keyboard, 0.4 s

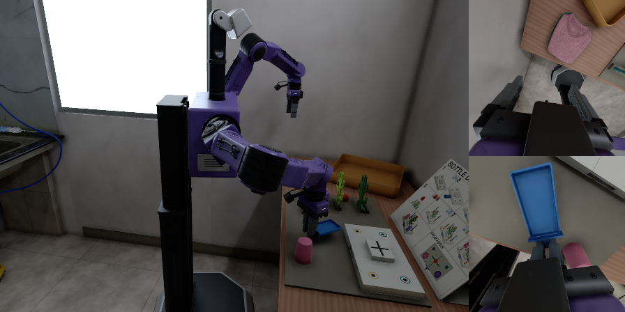R 266 581 829, 0 100 0, 43 0 -90, 13. L 305 348 1516, 0 100 0, 3 0 -100, 94. Base. Camera 639, 1 37 93, 100 -3 0

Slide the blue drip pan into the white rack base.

R> a1 f20 s21 e29 x5
